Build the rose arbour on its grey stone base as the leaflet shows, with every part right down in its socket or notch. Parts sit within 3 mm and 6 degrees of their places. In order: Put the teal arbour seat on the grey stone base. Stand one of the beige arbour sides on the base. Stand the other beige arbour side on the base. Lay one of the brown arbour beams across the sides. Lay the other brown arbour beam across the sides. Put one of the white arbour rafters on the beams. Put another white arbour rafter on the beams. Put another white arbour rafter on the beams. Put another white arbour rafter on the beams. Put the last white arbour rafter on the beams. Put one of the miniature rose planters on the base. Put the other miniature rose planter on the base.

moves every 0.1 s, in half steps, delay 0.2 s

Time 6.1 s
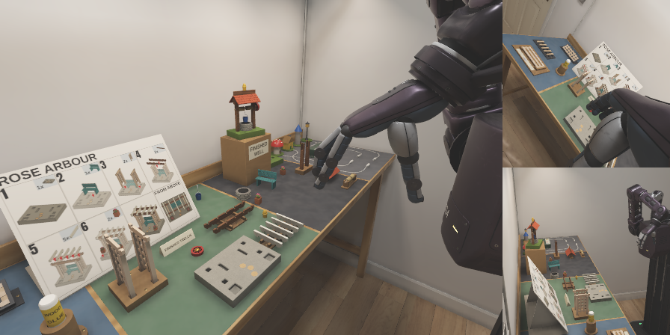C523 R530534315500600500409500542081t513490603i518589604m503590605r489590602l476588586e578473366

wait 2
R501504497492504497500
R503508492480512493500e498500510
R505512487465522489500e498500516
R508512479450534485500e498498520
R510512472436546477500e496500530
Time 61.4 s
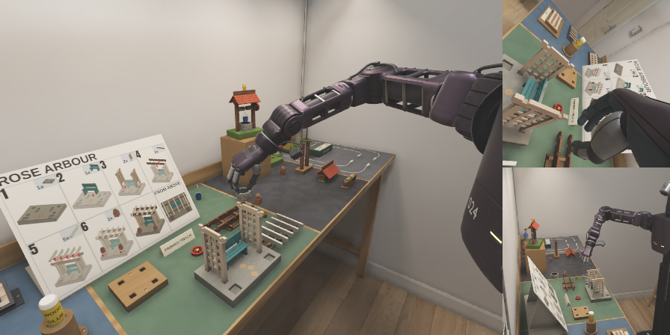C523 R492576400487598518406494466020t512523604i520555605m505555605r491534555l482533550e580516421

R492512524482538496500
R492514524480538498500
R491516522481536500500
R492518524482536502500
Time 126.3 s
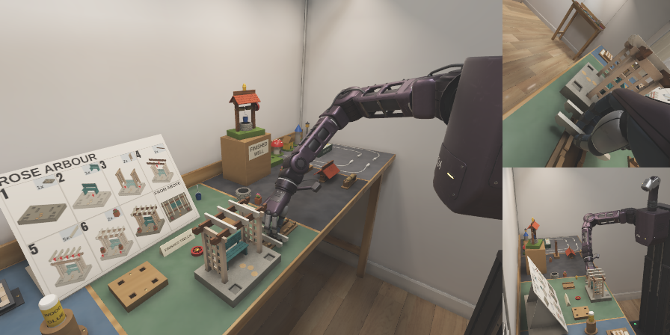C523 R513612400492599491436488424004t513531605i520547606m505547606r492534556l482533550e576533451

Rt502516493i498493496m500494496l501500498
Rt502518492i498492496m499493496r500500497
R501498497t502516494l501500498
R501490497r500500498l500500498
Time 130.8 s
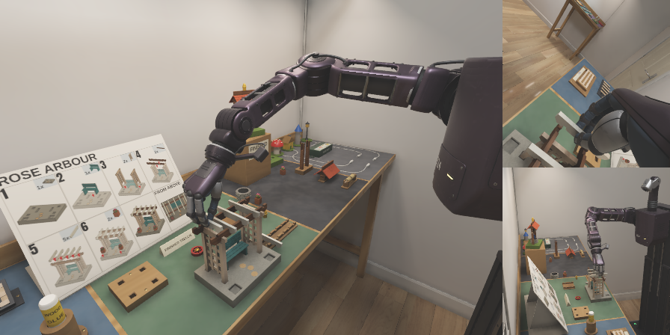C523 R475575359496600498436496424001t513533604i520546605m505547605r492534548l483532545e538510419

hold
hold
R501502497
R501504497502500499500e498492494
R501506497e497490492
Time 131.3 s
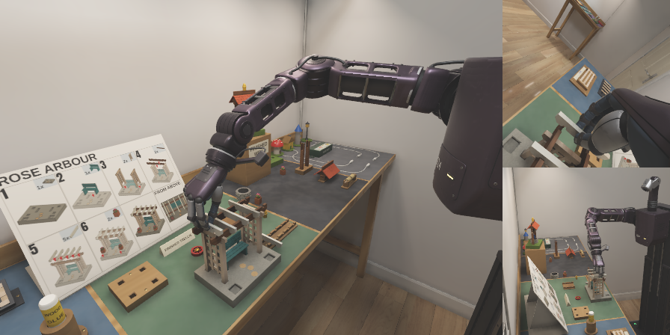C523 R475576359495600498436496424001t513533604i520546605m505547605r492534548l483532545e538510419

R501506497e499496496
R503508497e500504500
R503506497e500504500
R501506497e500504500
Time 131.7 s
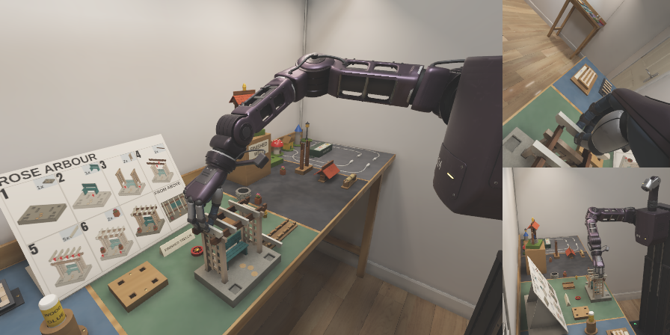C523 R475577359495600499436496424001t513533604i520546605m505547605r492534548l483532545e538510418

R501506497e500504500
R501508497e500504500
R503508497e500504500
Re500502500
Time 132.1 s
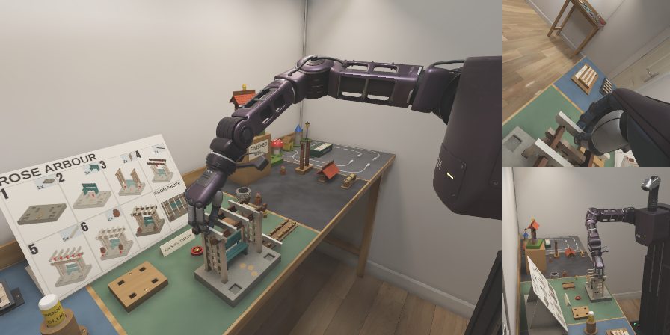C523 R475578359496600499436496424001t513533604i520546605m505547605r492534548l483532545e538510418

hold
hold
Rt502512496i499494498m499494497l500500501
Rt500504499i500498499m500498499l500500501
Rt500499500i500501500m500501500l501500500
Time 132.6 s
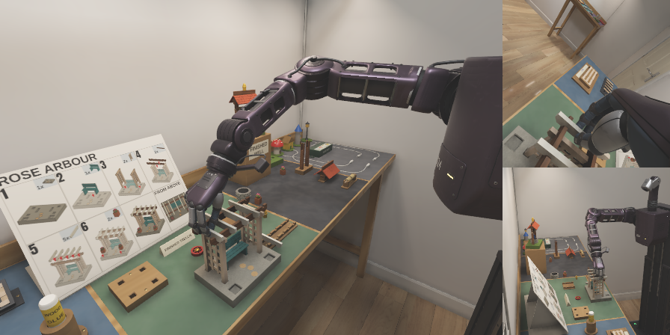C523 R475579359496600499436496424001t513533604i520546605m505547605r492534548l483532545e538511418

Rt500497500i500503500m500503500l500500499
Rt500495500i500505500m500505500
Rt500494500i500507500m500506500r500499502l500500502
Ri500504500r500499505
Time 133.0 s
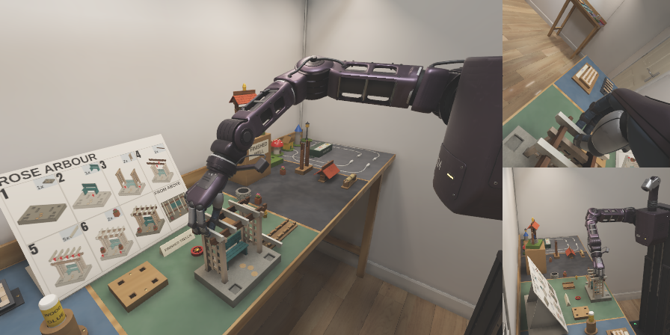C523 R475579359496600499436496424007t512530605i520549605m505549605r492534548l482532545e538511418

Ri500502500
Rl500500501
Rr500500502l500501503
hold
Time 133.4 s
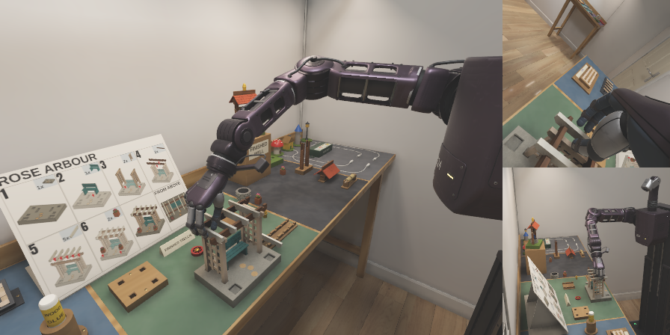C523 R475579359496600499436496424016t512525605i520553605m505554605r492533553l482532547e538511418

Rr500500502
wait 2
R501480497t500503499i500499500m500499500
R504462501t501509498i499497499m500497499r499501499l500500499
R516452516t500503499i500499500m500499500r500501501l500501500
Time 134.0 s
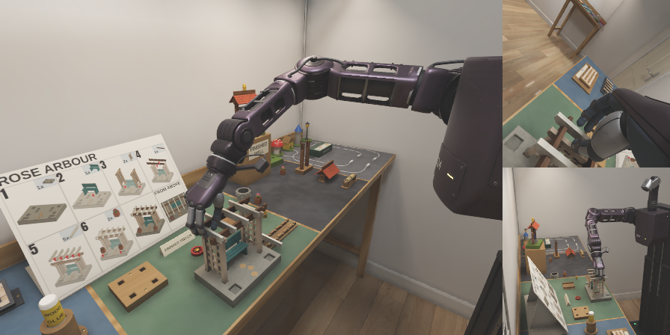C523 R475579359496600499436496424016t512525605i520553605m505554605r492533555l482533550e538510418

R531458536t501507498i499497499m500497499r500501499l500500499
R551472561499500503500t501511496i499494498m500495498r500500498l500500498
R564484581t500499500i500501500m500499500r500500501l500499500e566480581
R575498593496500501500t500502500i500499500m500498500r499500500l500500499e576490586
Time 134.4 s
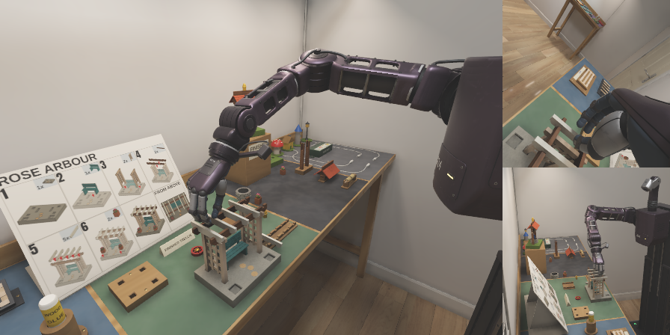C523 R478571363495600499436496424007t513531603i519551605m505552604r492534554l482533550e543505425

R577506594t499491503i501505502m500503502r500500502l500500502
R578516591496500499500t500499501i500500501m500499500l500500501
R575526588t499494502i501501501m500502501
R573536587498500501500
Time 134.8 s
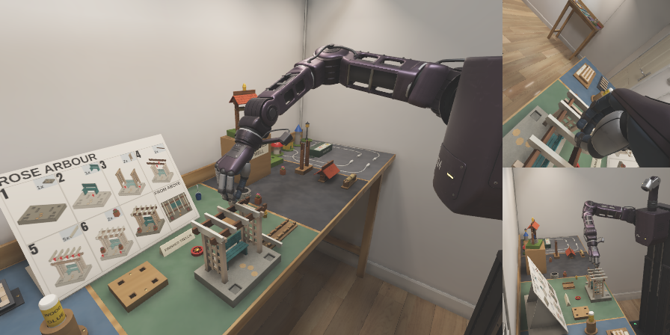C523 R492571381494600497435494424006t513532603i519551605m505550605r492534555l482533549e559505441

R570546586498500501500e591542555
R569554584496500501500e593546548
R565562579
R558566569497500499500
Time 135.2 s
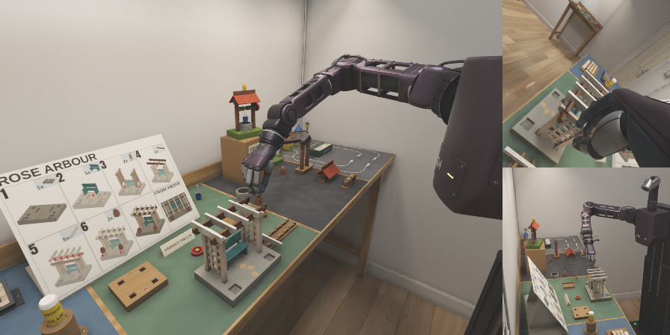C523 R506578398493600495435492424011t512528605i520551605m505551605r492534555l482533550e576513453

R548568553497500499500
R527562522498500501500
R507554491498500501500
R482546453498500501500e450516485
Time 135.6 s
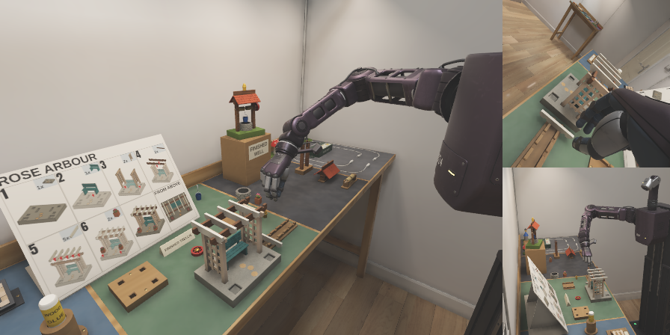C523 R516591411493599493435490424011t512527605i520551605m505552605r492534555l482533550e587522456

R468542431498500501500e426506477
R461540425
R466540433
R479538457e456526477
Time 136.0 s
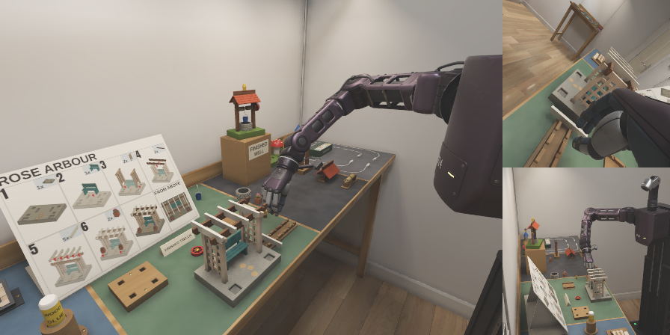C523 R513600402492599491435488424011t512527605i520551606m505552605r492534555l482533550e576524452

R492534477
R499522492
hold
hold
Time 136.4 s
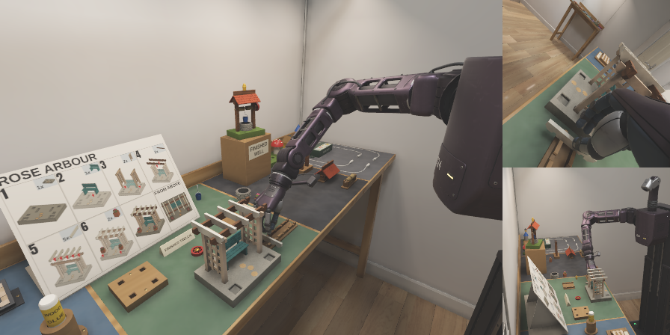C523 R509607395492599491436488424011t512527605i520551606m505552605r492534555l482533550e569528449

hold
R501508497
R501518497
R501524497
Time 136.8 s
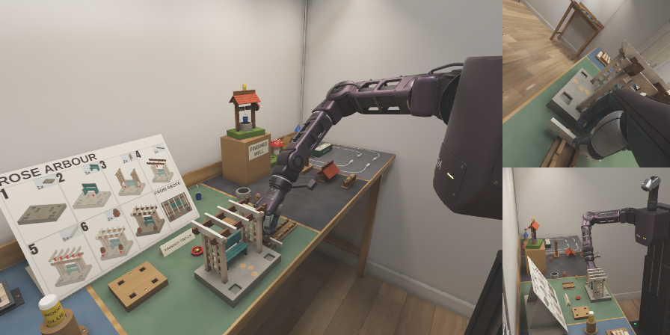C523 R509608395492599491436488425011t512527605i520551606m505552605r492534555l482533550e569528449

R501522497
hold
hold
R501500497
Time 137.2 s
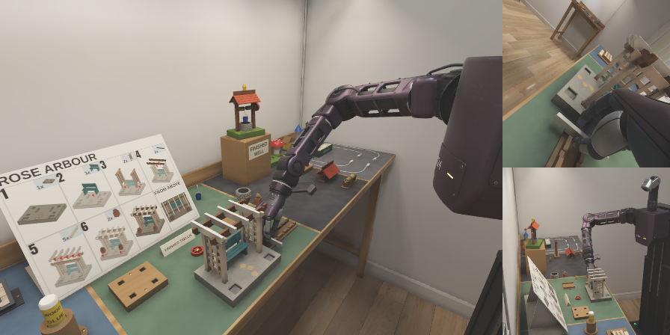C523 R509612395492599491435488425011t512527605i520551606m505552605r492534555l482533550e569532448

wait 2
Rt500506500i500494500m500495500
hold
Rt500506500i500494500m500495500
Rt500504500i499495500m500494500
Rt501505498i499496499m500498499
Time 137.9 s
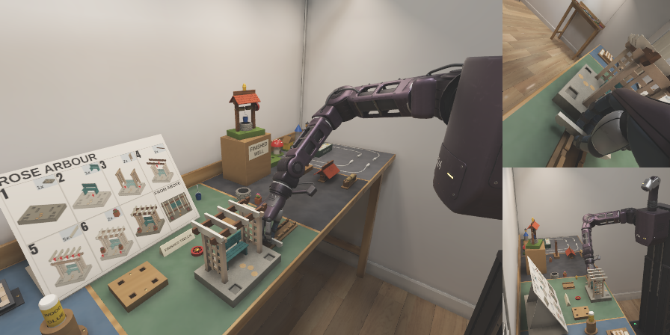C523 R509612395492599491435488425004t512531605i521547606m506548606r492534555l482533550e569532448

Rt502512495i498494497m499495497r500500498l501501498
Rt502518492i498491495m499493495
Rr500500497
R501494497t502517493i498490496m500492496l500500498
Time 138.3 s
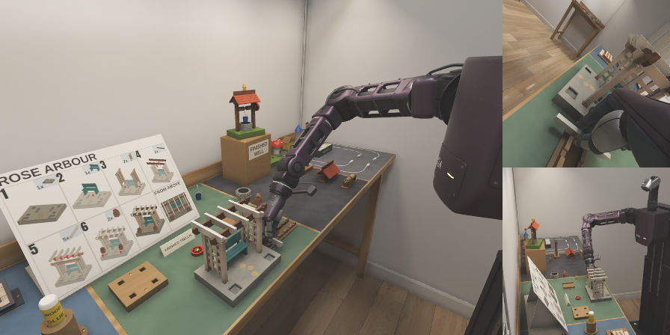C523 R509612395492599491435488425002t512532605i520546607m505547605r492534554l482533549e569532448

R501486497r500500498
R501476497r500500498l500500498
R501470497r500500498l500500498
R499472498
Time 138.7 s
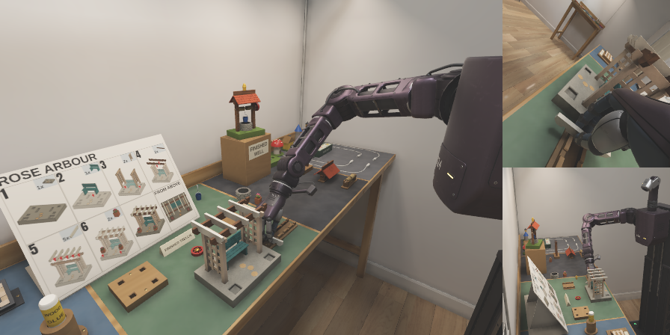C523 R509611395492599491436488425001t512533604i521546606m506547605r492534552l482533547e569530449

Rr500500498l500501498
hold
hold
Rm498491496r500501498l501499501
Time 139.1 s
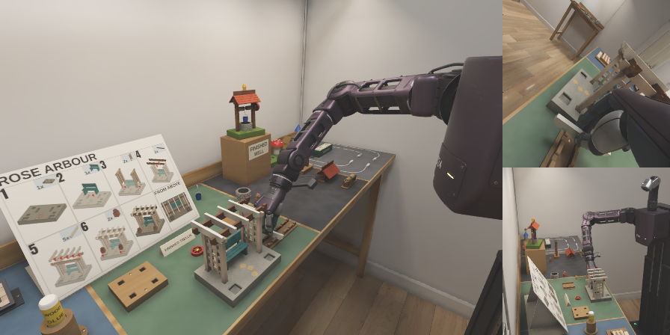C523 R509607395492599491435488425001t512533604i521545606m507547605r492534549l482534544e570528449

R501498497l501499501
hold
Rl501499501
hold
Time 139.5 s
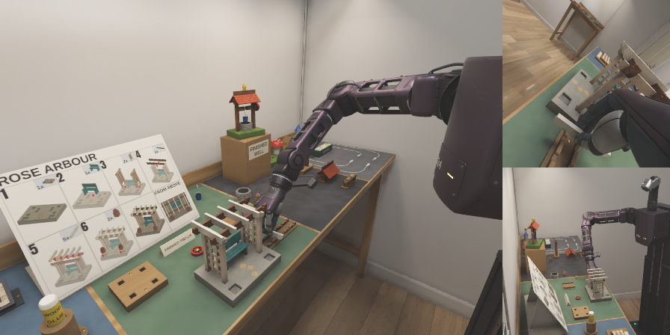C523 R509606395492599491435488425001t512533604i521545606m505547605r492535548l483533545e570528449

Rl501499501
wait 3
R505484502
R511466513
R523452536
R536450560500502500500
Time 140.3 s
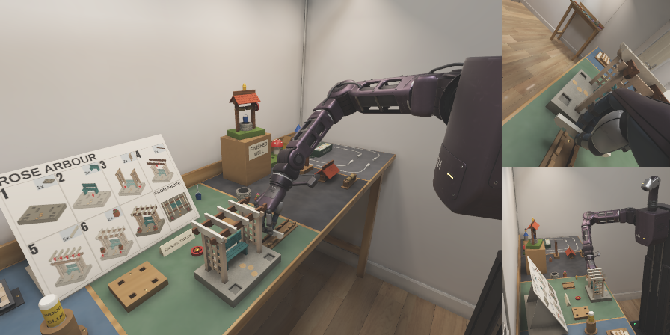C523 R510604396492599491435488425001t512533604i521545606m505547605r492535548l483532546e572527450

R543452570e585482532
R539454563502502499500
R519452538502502499500
R498450507
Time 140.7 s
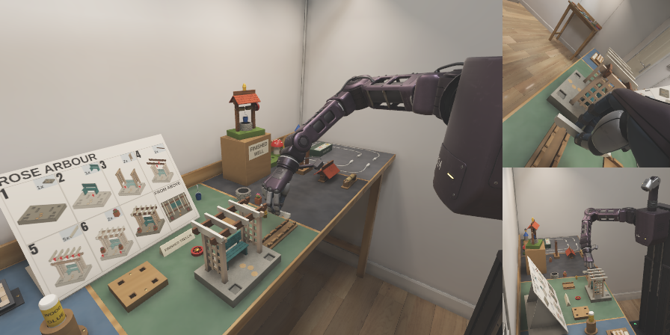C523 R517595408492599491435488425001t512533604i521545606m505547605r492535548l483532546e586523456

R475444471503504497500
R459440444
R448432429505506496500
R445428426504506499500
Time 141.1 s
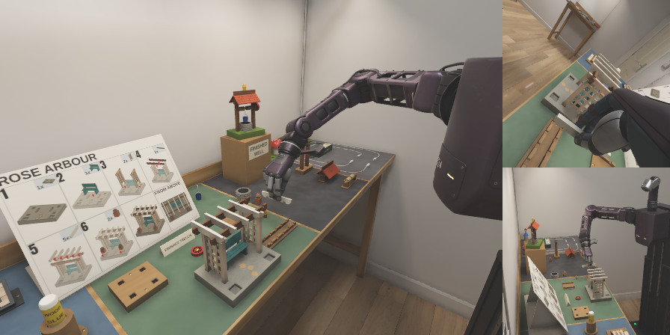C523 R514585406493600493433490427001t512533604i521545606m505547605r492535548l483532546e584517455

R448430429504506499500e431444467
R454444435502504499500e437452465
R463470449502502499500e446470468
R474500462
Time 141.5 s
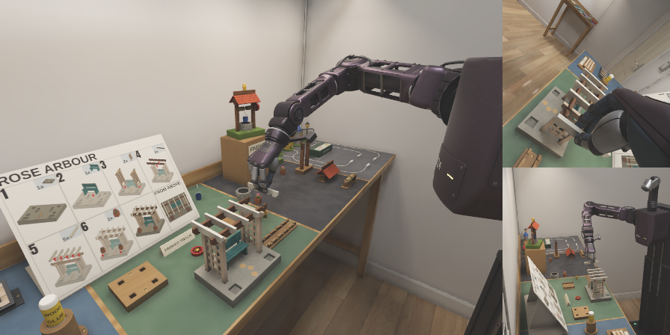C523 R504572393494600496430493429001t512533604i521545606m505547605r492535548l483532546e571507449

R486520479
R497528491
R501522497
hold
